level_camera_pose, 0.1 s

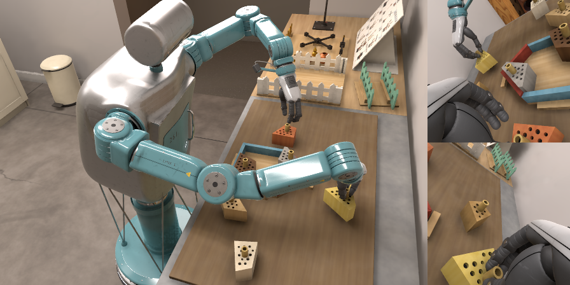R 304 745 666, 0 100 0, 70 0 71, 9, tips 15 34 124, 24 57 126, 6 57 125. L 201 723 999, -1 100 0, -35 0 94, 29, tips 15 -25 125, 24 -69 125, 7 -69 125. Base. Camera 845, -4 63 77, 100 7 0
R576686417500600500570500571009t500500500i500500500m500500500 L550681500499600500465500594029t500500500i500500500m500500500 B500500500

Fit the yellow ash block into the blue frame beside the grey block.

R576680417499600500570500571000t501507498i500496499m500497499 Lm500499500
